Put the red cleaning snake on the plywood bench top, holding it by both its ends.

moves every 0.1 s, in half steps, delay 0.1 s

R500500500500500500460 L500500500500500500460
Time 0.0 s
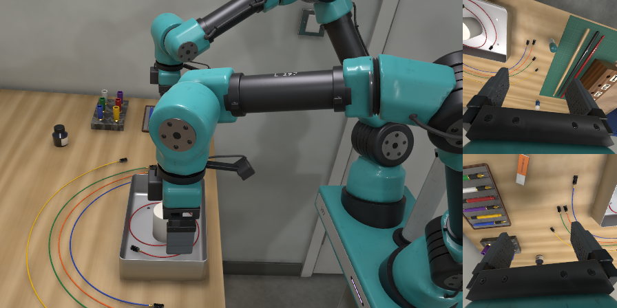C535 R478660530500600500514500401094 L497636389501600500514500401094

R503500490500498500460 L496502507500502500460
R508502475499494502460 L491506515500506500460
R514506457498488503460 L485512528500512500460
R520508440497484505460 L479518539500516500460
R524510426495480504460 L474528547500520500460
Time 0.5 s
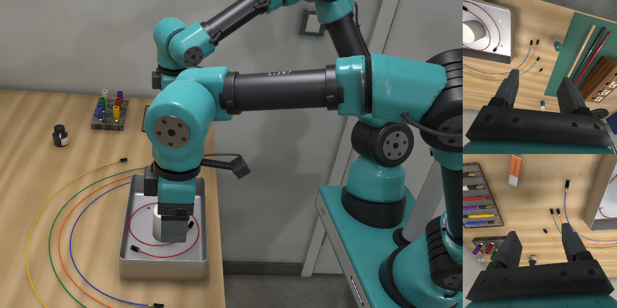C535 R480661523498600499520500402063 L495638394501600500508500400060

R527514416495478504467 L472536553500522500467
R528518412494478506500 L470544557500522500500
R528518412494478506500 L472546558500522500500
R526520411495478504500 L472550558500522500500
R526522411493478503500 L473556556500522500500
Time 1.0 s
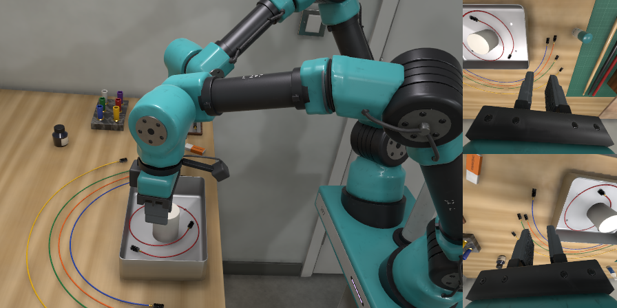C535 R487665499494600494540497408025 L487649409501600500487500401023

R526524411492478505500 L472560558502522501500
R527526413492476505500 L474562559502524501500
R525526412492476505500 L474566554500524500500
R525526412491474504500 L475568557500526500500
R524526418492474502500 L478564552500526500500
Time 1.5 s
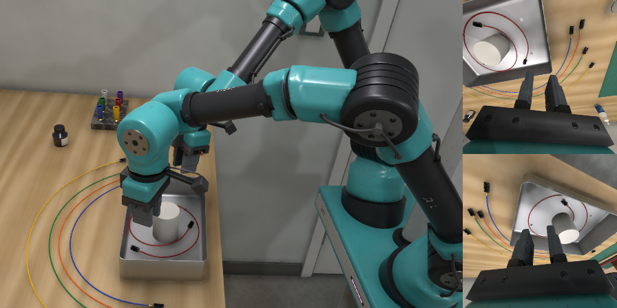C535 R494672474492599486559494420025 L480666424501600500465500406023

R520524428493478503500 L482560545500522500500
R515520444495486501500 L485548536502514501500
R509514461497494501500 L491534527502506501500
R505508477 L495520516500502500500
L499508506
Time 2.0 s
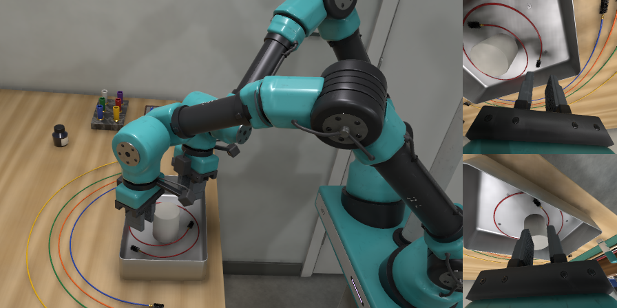C535 R498678459493598481570492429025 L476679434501600500452501412023

hold
hold
R500512500 L504512498
R500526500498500499500 L506526494
R500546500 L503546495
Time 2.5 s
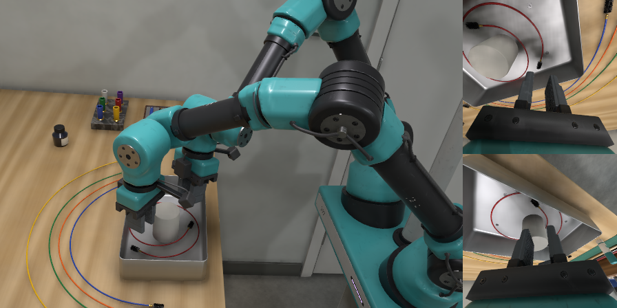C535 R498680458493598481570491429025 L476682434501600500452501412023

R500562500 L501560498
R498570499 L501570498
R500568500 L500568500
R500550500 L500552500
R503534499 L500534500
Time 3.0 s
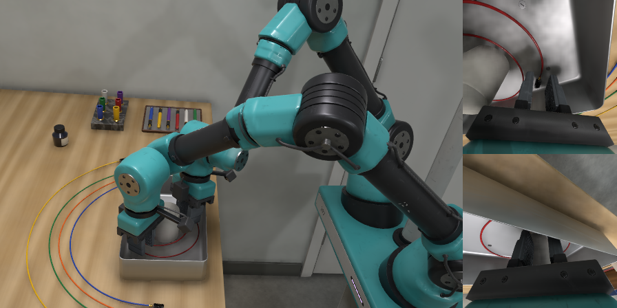C535 R498696458493598481570491429025 L477698434502600500452501412023

R502520501 L500518500
R500512500 L500510500
R500506500 L500506500
hold
hold
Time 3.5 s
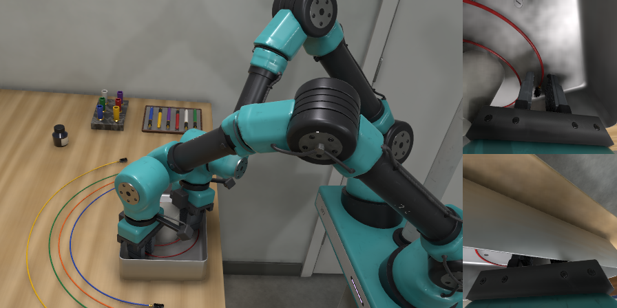C535 R498700458493598481570491429025 L476702434501600500452501412023

R500500500499500502493 L500500500500500500493
hold
R500500500500500500493 L500500500500500500493
R500500500502500501493 L500500500500500500494
L500500500500500500496
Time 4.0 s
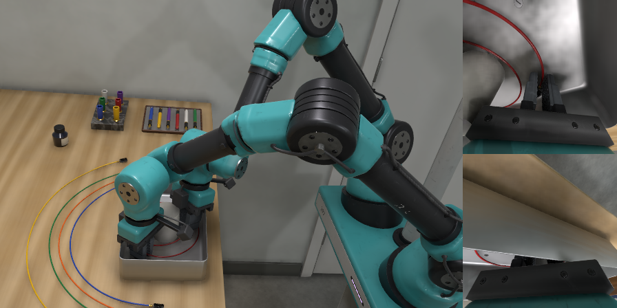C535 R498700458493598480570491429015 L476702434501600500452501412012

R500500500500500500495
L500500500500500500496
L500500500500500500504
hold
R499500502500502500496
hold
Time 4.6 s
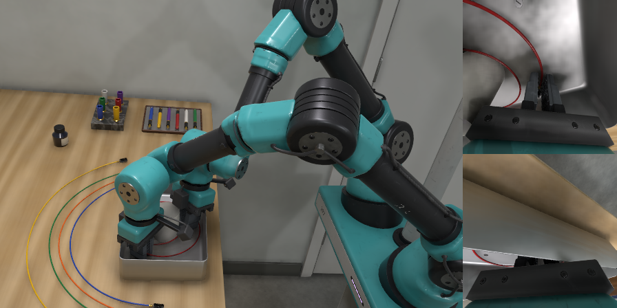C535 R498700458493598481570491429011 L477702434501600500452501412011

hold
hold
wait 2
R499488502 L500486500
R499472502 L500470500
R500452500 L500452500
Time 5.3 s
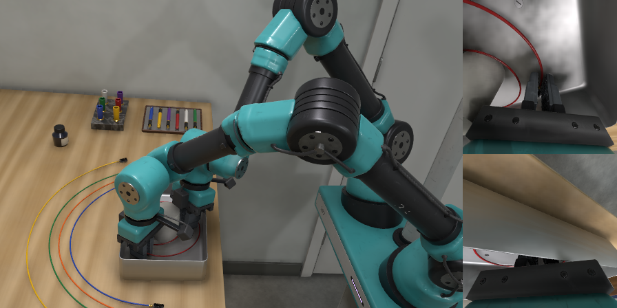C535 R498700458493598481570491429011 L476701434501600500452501412011

R498436499 L500436500
R500418500500496500500 L500418500501504498500
R502410504500488500500 L497410501501510498500
R505420508500478500500 L494422499500520500500
R505434510500472500500 L489438498500530500500
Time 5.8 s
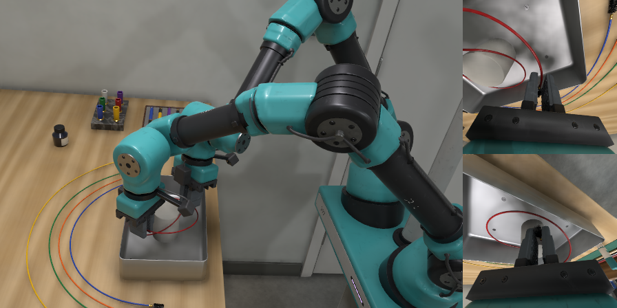C535 R499681458494598480573491432011 L476682434502600500449501414011

R505444510500470500500 L489446498500532500500
R505450510500472500500 L491450499500528500500
R504456509500478500500 L494456499500520500500
R501464505500488500500 L497464501500512500500
R500480500 L498478499
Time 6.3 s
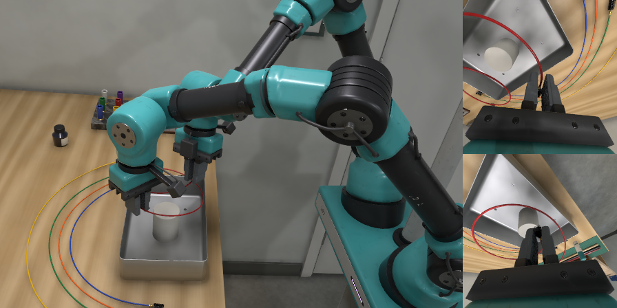C535 R500666461499598479587491452011 L474668433502600500429501430011

R500492500500498500500
hold
hold
hold
hold
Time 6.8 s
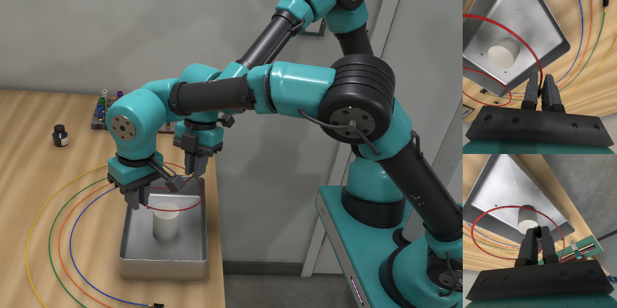C535 R500663461499598479588491454011 L474665433502600500428501431011

R496500514500492500500 L501500510500496500500
R491500530500484500500 L500500519500490500500
R486500550500476500500 L502500532503482499500
R483500560501468498500 L503500537503478499500
R480500565501464498500 L503500542503476499500
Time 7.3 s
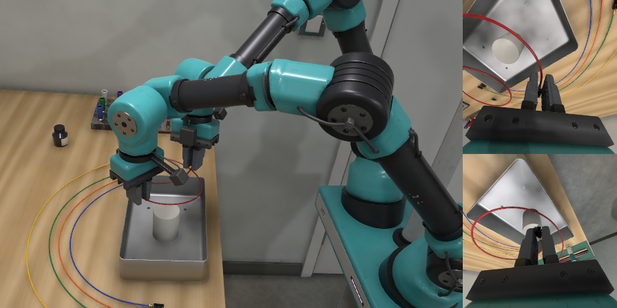C535 R498663470502598479594491467011 L474665438502600501435502424011

R479500566501464498500 L503500542504474498500
R479502566500464500500 L506502544504476498500
R479506566500464500500 L507506546503476499500
R476508563501464498500 L505510545503474499500
R476510563501464498500 L507512546503474499500
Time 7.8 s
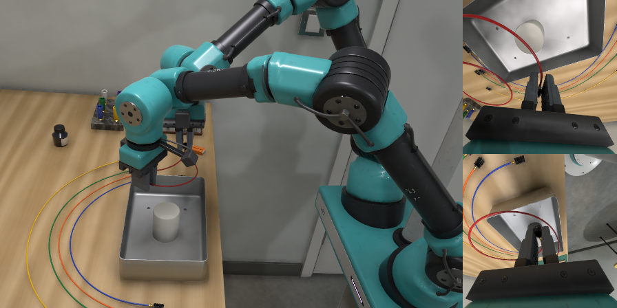C535 R492664488510598481599490501011 L475666450502600504455505411011

R476514563501464498500 L507514546503476499500
R474516562500464500500 L509514547504476500500
R474520559501464498500 L508518549504476500500
R475520557501464498500 L509520550503476499500
R474522559501464498500 L508524552503474499500
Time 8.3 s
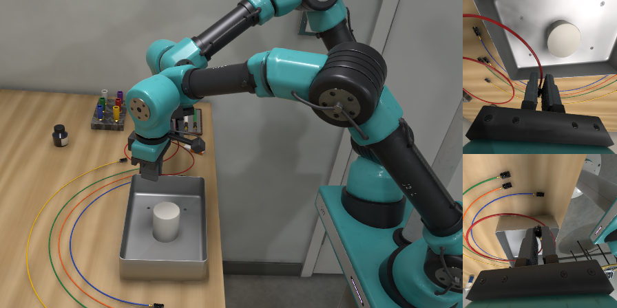C535 R485668504518597486593488535011 L477670463501600507477507403011

R473520556500464500500 L510522553504474500500
R472524553500464500500 L507522554504476500500
R474524554501464498500 L508522556503476499500
R473524552501464498500 L510524557503476499500
R474522550500464500500 L510524557503476502500
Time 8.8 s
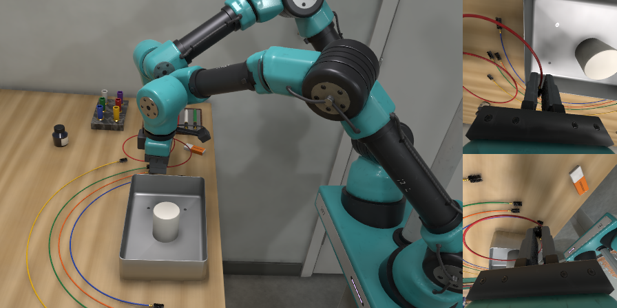C535 R478674520523597493575487565011 L480676478499600510501510400011

R473524552500464500500 L509524559503476502500
R474524550503464499500 L508524561503476502500
R474522547503464499500 L508520561503474502500
R474520547500464500500 L506520560504474500500
R475518548500464500500 L506518564504476500500
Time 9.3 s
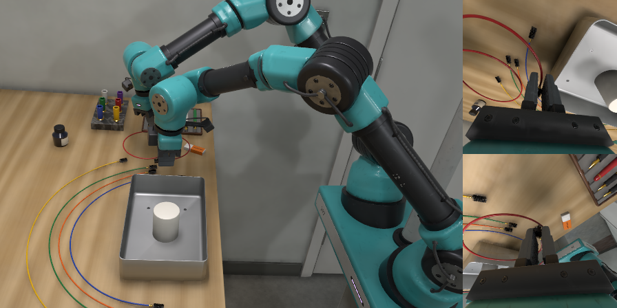C535 R471680533524597502549486586011 L482683494495599512524513404011

R478516545502464501500 L506516564502476501500
R476514544503464499500 L505514566502476501500
R476512544501464498500 L503512565503476502500
R481510540500466500500 L503508560503478502500
R483506536502470501500 L503506553502480501500
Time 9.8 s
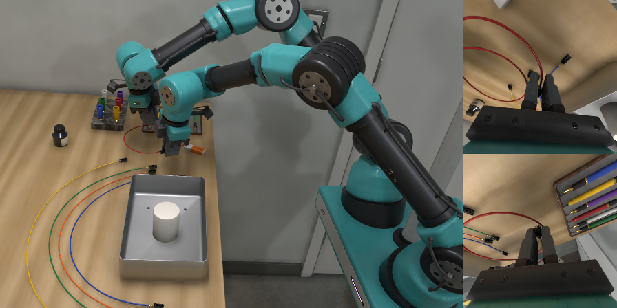C535 R465684546523597511517485597011 L483687512491599512546515412011

R486502527502478501500 L501504540502484501500
R491502518500484500500 L501502529502488501500
R495500509 L501500517
hold
hold
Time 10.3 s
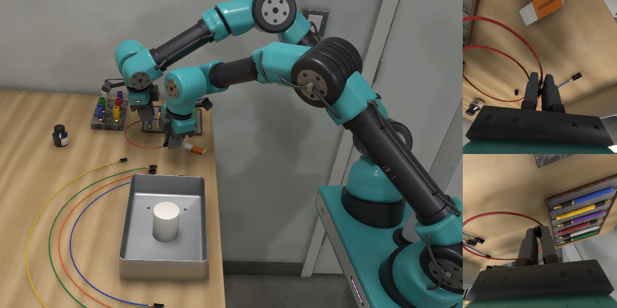C535 R462685551521597514501485599011 L484687520489599512555516418011

hold
R500516500 L497516501499498502500
R499534502500498500500 L497532501
R497544501 L495540501
R497542498 L495536501
R493540496 L492536498
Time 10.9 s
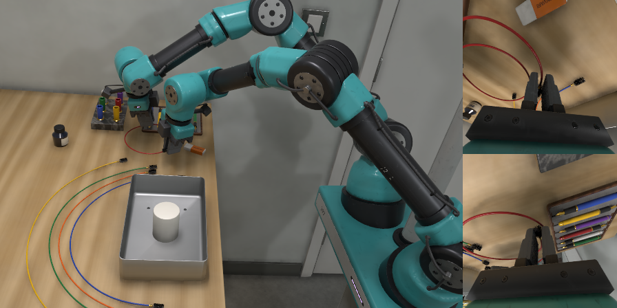C535 R462691551521597515501485599011 L483693520488599512555516418011

R491534495 L491532495
R493526496 L491526495
R495518497 L495518497
R498510499 L497510498
R500506500500500500510 L500506500500498500510
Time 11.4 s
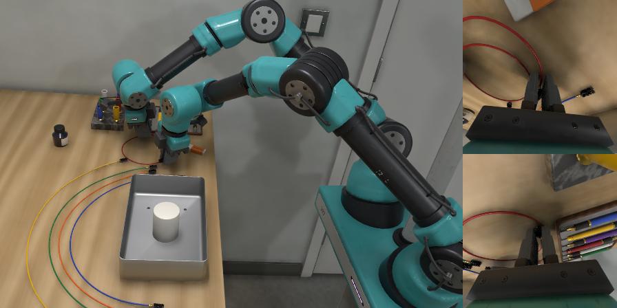C535 R460699550521597515501485599011 L481701520488599512555516418011

hold
R500502500 L500502500
hold
hold
hold
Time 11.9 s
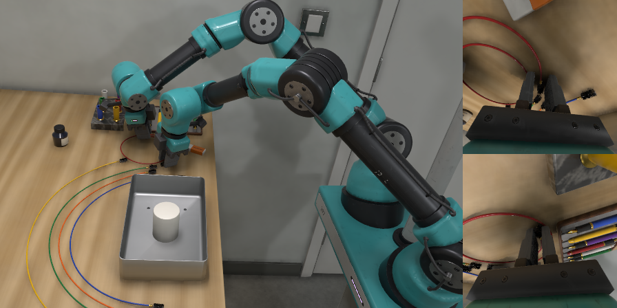C535 R460700550521597515501485599011 L481702520488599512556516419021

hold
hold
hold
hold
R500486500 L500486500
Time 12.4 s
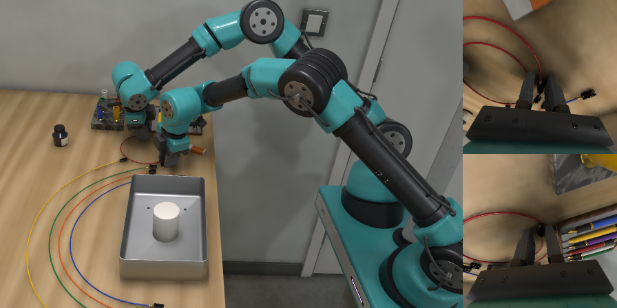C535 R460700550521597515501485599021 L481702520488599512556516419021

R500470500500500500540 L500470500500500500540
R499450502500500500540 L504448498500500500540
R500434504500500500540 L507434497500502500540
R502418508500500500540 L513420494500502500540
R502416513500500500540 L520416491500500500540
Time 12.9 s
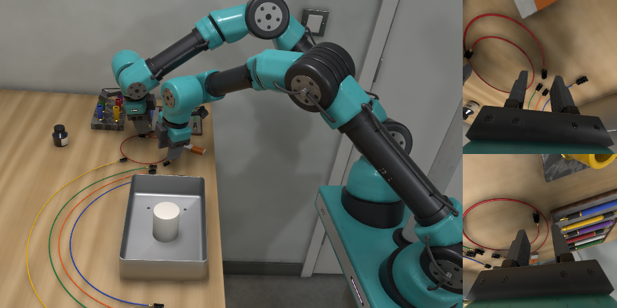C535 R460690551520597515501485599042 L482691519488599512556517419044

R500414519500500500540 L528414484500500500540
R501422526500500500534 L536422480500500500532
R501434529 L540432477
R501448529 L540448480
R502466524 L534464483
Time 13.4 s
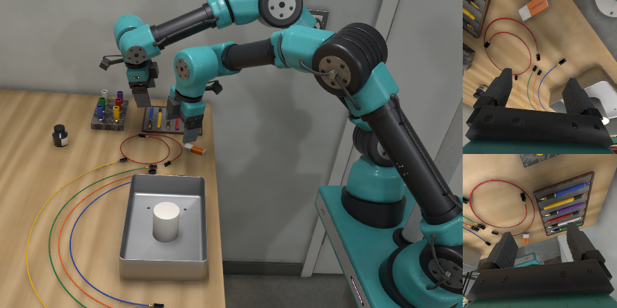C535 R461668556520597515501485599087 L490670515487598512555517419089

R501478517 L525476485
R499490509 L512490491
R501496503
hold
hold
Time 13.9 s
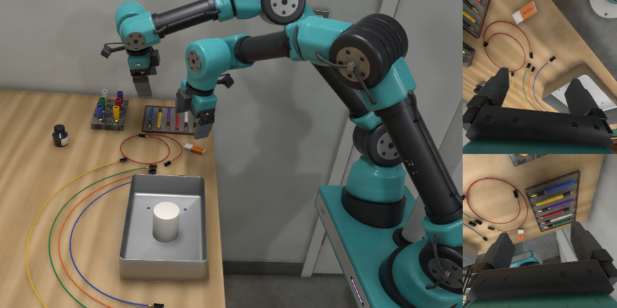C535 R461662560520597515501485599094 L496664512488599512555517419094

hold
hold
hold
hold
hold
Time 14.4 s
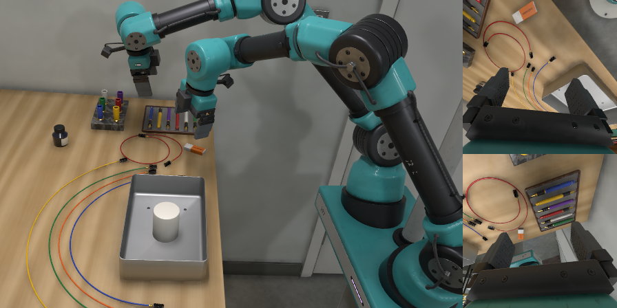C535 R461662560520597515501485599094 L495664512488599512555517419094

hold
hold
